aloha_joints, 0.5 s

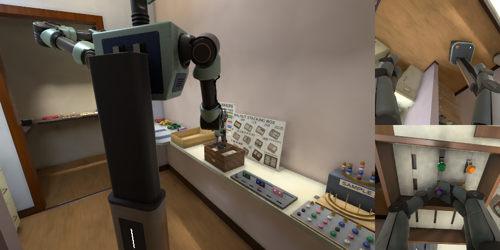R joints 19 -1 70 -1 -89 34, 520 -231 101, 0 -1 -100, 83 -56 1, 7, tips 0 -13 145, 12 11 147, -12 12 146. L joints 12 115 104 -63 96 -77, 385 489 612, 0 0 -100, 0 -100 0, 126, tips 0 75 145, 12 -74 147, -12 -74 147. Torso joints 935. Base. Camera -590 -383 569, 91 31 -26, 31 -95 -5
[0.210, 2.000, 1.810, -1.107, 1.676, -1.352, 1.00, 0.000, 0.075, 0.145, 0.012, -0.074, 0.147, -0.012, -0.074, 0.147, 0.329, -0.017, 1.227, -0.024, -1.553, 0.598, 0.06, 0.000, -0.013, 0.145, 0.012, 0.011, 0.147, -0.012, 0.012, 0.146, 0.935, 0.000, 0.000, 0.000]

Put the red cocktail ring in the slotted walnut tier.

[0.211, 1.999, 1.810, -1.108, 1.677, -1.352, 1.00, 0.000, 0.075, 0.145, 0.012, -0.074, 0.147, -0.012, -0.074, 0.147, 0.326, -0.016, 1.259, -0.023, -1.580, 0.597, 0.10, 0.000, -0.016, 0.145, 0.012, 0.014, 0.147, -0.012, 0.014, 0.147, 0.935, 0.000, 0.000, 0.000]
